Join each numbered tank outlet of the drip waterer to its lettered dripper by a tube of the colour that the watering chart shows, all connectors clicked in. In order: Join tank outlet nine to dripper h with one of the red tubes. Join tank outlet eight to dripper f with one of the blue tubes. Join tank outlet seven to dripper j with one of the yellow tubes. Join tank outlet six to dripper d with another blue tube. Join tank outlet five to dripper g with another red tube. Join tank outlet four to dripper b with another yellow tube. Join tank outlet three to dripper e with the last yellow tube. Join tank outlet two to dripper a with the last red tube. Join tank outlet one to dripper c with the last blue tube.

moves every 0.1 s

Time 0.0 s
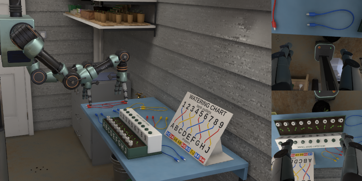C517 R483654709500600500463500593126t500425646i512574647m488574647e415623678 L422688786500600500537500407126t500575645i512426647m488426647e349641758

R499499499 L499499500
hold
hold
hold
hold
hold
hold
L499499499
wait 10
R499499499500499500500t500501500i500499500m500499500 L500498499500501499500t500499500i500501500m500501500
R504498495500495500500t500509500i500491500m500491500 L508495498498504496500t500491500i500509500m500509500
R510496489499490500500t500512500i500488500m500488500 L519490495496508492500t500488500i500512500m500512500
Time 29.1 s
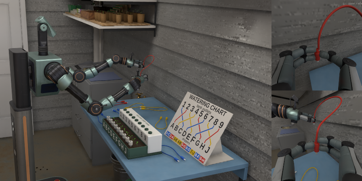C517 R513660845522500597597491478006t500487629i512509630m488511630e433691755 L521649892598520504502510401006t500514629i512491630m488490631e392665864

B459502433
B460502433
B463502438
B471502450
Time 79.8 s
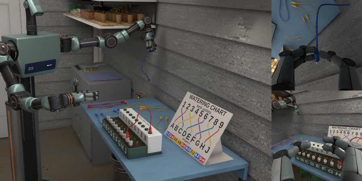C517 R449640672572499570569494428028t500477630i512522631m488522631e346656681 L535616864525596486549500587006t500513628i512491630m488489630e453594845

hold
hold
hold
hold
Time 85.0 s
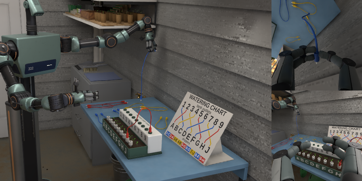C517 R449640672572499570569494428028t500477630i512522631m488522631e346656681 L535616864525596486549500587006t500513628i512491630m488489630e453594845

hold
hold
hold
hold
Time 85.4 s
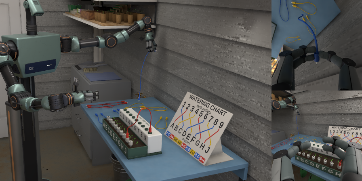C517 R449640672572499570569494428028t500477630i512522631m488522631e346656681 L535616864525596486549500587006t500513628i512491630m488489630e453594845

hold
hold
hold
hold
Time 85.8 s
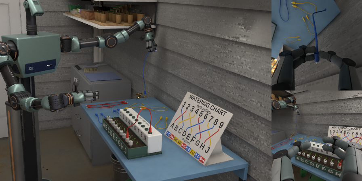C517 R449640672572499570569494428028t500477630i512522631m488522631e346656681 L535616864525596486549500587006t500513628i512491630m488489630e453594845

hold
hold
hold
hold
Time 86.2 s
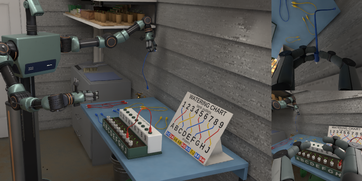C517 R449640672572499570569494428028t500477630i512522631m488522631e346656681 L535616864525596486549500587006t500513628i512491630m488489630e453594845

hold
hold
hold
hold
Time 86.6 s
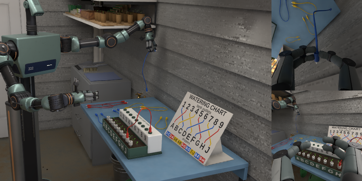C517 R449640672572499570569494428028t500477630i512522631m488522631e346656681 L535616864525596486549500587006t500513628i512491630m488489630e453594845

hold
hold
hold
hold
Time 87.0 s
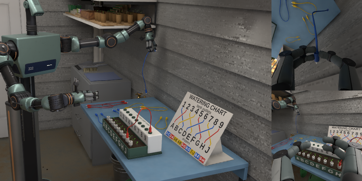C517 R449640672572499570569494428028t500477630i512522631m488522631e346656681 L535616864525596486549500587006t500513628i512491630m488489630e453594845

hold
hold
hold
hold
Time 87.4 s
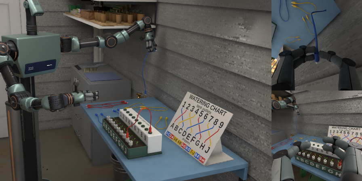C517 R449640672572499570569494428028t500477630i512522631m488522631e346656681 L535616864525596486549500587006t500513628i512491630m488489630e453594845

hold
hold
hold
hold
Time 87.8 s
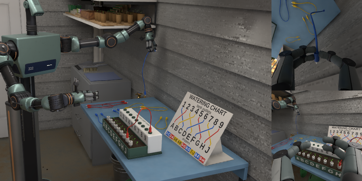C517 R449640672572499570569494428028t500477630i512522631m488522631e346656681 L535616864525596486549500587006t500513628i512491630m488489630e453594845

hold
hold
hold
hold
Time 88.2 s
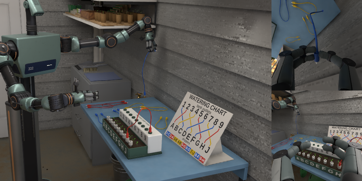C517 R449640672572499570569494428028t500477630i512522631m488522631e346656681 L535616864525596486549500587006t500513628i512491630m488489630e453594845

hold
hold
hold
hold
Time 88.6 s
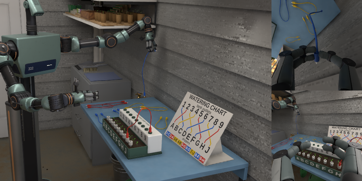C517 R449640672572499570569494428028t500477630i512522631m488522631e346656681 L535616864525596486549500587006t500513628i512491630m488489630e453594845

hold
hold
hold
hold
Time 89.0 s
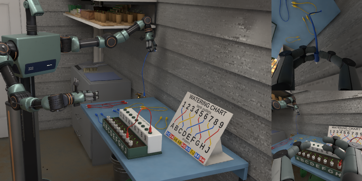C517 R449640672572499570569494428028t500477630i512522631m488522631e346656681 L535616864525596486549500587006t500513628i512491630m488489630e453594845

hold
hold
hold
hold
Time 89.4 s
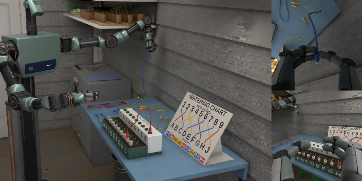C517 R449640672572499570569494428028t500477630i512522631m488522631e346656681 L535616864525596486549500587006t500513628i512491630m488489630e453594845

hold
hold
hold
hold
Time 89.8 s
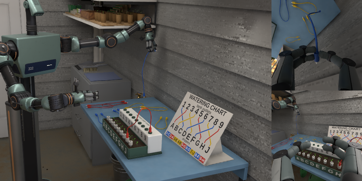C517 R449640672572499570569494428028t500477630i512522631m488522631e346656681 L535616864525596486549500587006t500513628i512491630m488489630e453594845

hold
hold
hold
hold
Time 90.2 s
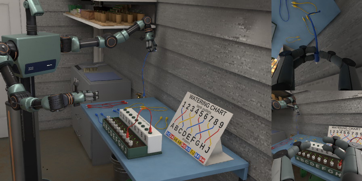C517 R449640672572499570569494428028t500477630i512522631m488522631e346656681 L535616864525596486549500587006t500513628i512491630m488489630e453594845

hold
hold
hold
hold
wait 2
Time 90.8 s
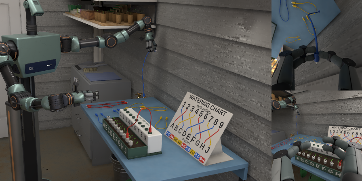C517 R449640672572499570569494428028t500477630i512522631m488522631e346656681 L535616864525596486549500587006t500513628i512491630m488489630e453594845

R505498501501500500500 L500496489497497500500
R513496502501501501500 L503494477493493501500
R521495503502501502500 L506490461488489502500
R525495504502501503500 L507487450484486504500
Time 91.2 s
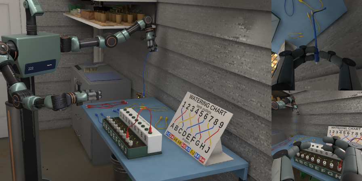C517 R454639673572499569569496428028t500477630i512522631m488522631e350653681 L537614856525595479541509591006t500513628i512491630m488489630e454593842

R523494505502500503500 L507482441482484505500
R517495505 L505479438481483507500
R508497503501501501500 L501477437481483509500
R501498501 L498477439482485510500
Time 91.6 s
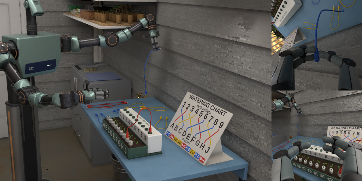C517 R462637674572500569569500428028t500477630i512522631m488522631e356648682 L539607830522589461516536592006t500513628i512491630m488489630e457589834

L496476438483486511500
L495475436484487512500
L493476437486488513500
L491477439487489514500
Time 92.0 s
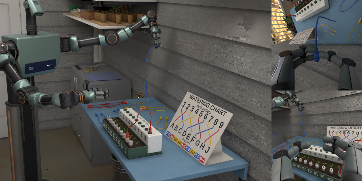C517 R462637674573500568568500427028t500477630i512522631m488522631e356649682 L538597805516583446492555583006t500513628i512491630m488489630e459586824

L488477437487489516500
L485477438488490516500
L482478438490491517500
L480478439491492517500
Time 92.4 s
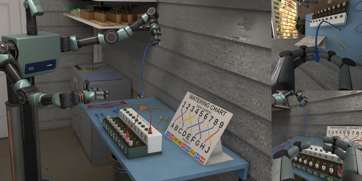C517 R462637674573500568568500427028t500477630i512522631m488522631e356649682 L533588779506576436467563571006t500513628i512491630m488489630e459582814

L477478438492492518500
L476478441493493518500
L473478442494493519500
L471477442495492519500
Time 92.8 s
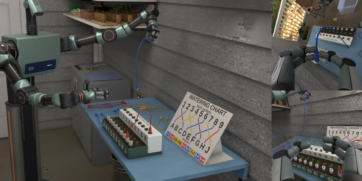C517 R462637674573500568568500427028t500477630i512522631m488522631e356649682 L524579754494570429444557561006t500513628i512491630m488489630e458578802

L468478443497492519500
L466477443498493520500
L464478445499493520500
L462478448500493520500
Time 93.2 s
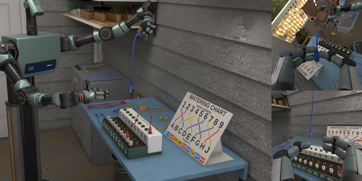C517 R462637674573500568568500427028t500477630i512522631m488522631e356649682 L510570731483565426425539553006t500513628i512491630m488489630e455574791

L460480450501493519500
L458479450501493520500
L458482454502493519500
L460483460503494518500
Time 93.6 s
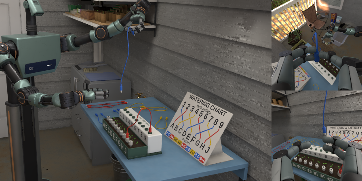C517 R462637674573500568568500427028t500477630i512522631m488522631e356649682 L494562711473561426412515545006t500513628i512491630m488489630e450572780

L467487469503496514500
L475490479502497510500
L485495491501498505500
hold
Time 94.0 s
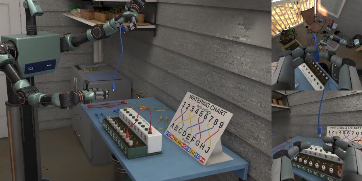C517 R462637674573500568568500427028t500477630i512522631m488522631e356649682 L484558701467560427409500541006t500513628i512491630m488489630e446570774

L498500502
hold
hold
hold
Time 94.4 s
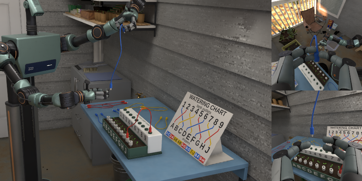C517 R462637674573500568568500427028t500477630i512522631m488522631e356649682 L484558701467560427409500541006t500513628i512491630m488489630e447571774

hold
hold
hold
hold
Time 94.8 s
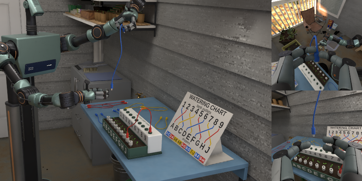C517 R462637674573500568568500427028t500477630i512522631m488522631e356649682 L484558701467560427409500541006t500513628i512491630m488489630e447571774

hold
hold
hold
hold
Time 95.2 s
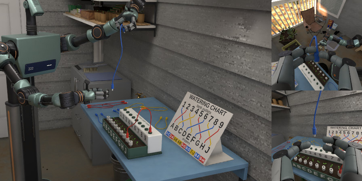C517 R462637674573500568568500427028t500477630i512522631m488522631e356649682 L484558701467560427409500541006t500513628i512491630m488489630e447571774

hold
hold
hold
hold
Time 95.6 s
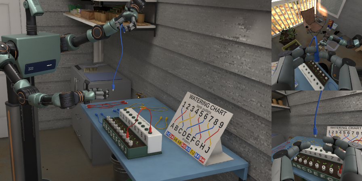C517 R462637674573500568568500427028t500477630i512522631m488522631e356649682 L484558701467560427409500541006t500513628i512491630m488489630e447571774

hold
hold
hold
hold
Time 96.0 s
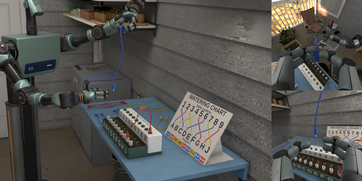C517 R462637674573500568568500427028t500477630i512522631m488522631e356649682 L484558701467560427409500541006t500513628i512491630m488489630e447571774

hold
hold
hold
hold
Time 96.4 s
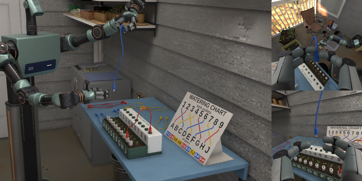C517 R462637674573500568568500427028t500477630i512522631m488522631e356649682 L484558701467560427409500541006t500513628i512491630m488489630e447571774

hold
hold
hold
hold
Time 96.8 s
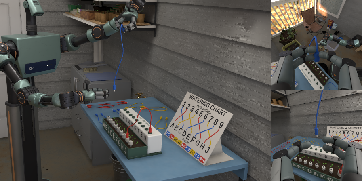C517 R462637674573500568568500427028t500477630i512522631m488522631e356649682 L484558701467560427409500541006t500513628i512491630m488489630e447571774

hold
hold
hold
R504496505499499498500
R510493511498499496500
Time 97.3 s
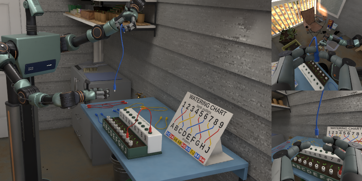C517 R463637675572499569569498428028t500477630i512522631m488522631e357648682 L484558701467560427409500541006t500513628i512491630m488489630e447571774

R517490518497498495500
R521490522496499495500
R521491523497499496500
R517496520498500498500
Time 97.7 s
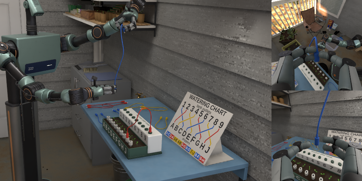C517 R472634683571498570570491429028t500477630i512522631m488522631e363644685 L484558701467560427409500541006t500513628i512491630m488489630e447571774

R512498515
R508498511
hold
R499498502
